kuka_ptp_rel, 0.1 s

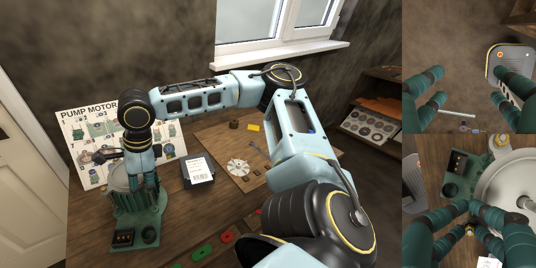R joints 117 60 -109 122 105 -77 84, 412 -177 188, 7 15 -99, 91 -42 0, 0, tips 18 -7 130, 19 6 130, -19 13 131, -19 -12 132. L joints 129 102 -101 128 -79 115 -60, 303 400 241, 0 0 -100, 0 -100 0, 56, tips 19 36 131, 19 -36 131, -19 -37 131, -19 36 131. Torso joints 620. Base. Head -49 37. Camera 108 -65 574, 52 -60 -61, -76 -65 0

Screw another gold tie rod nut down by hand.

R: PTP_REL {A1 1.52, A2 -0.64, A3 -1.58, A4 0.52, A5 -1.35, A6 -0.10, A7 13.60}
R: GRIP(0.5)
L: GRIP(56.2)
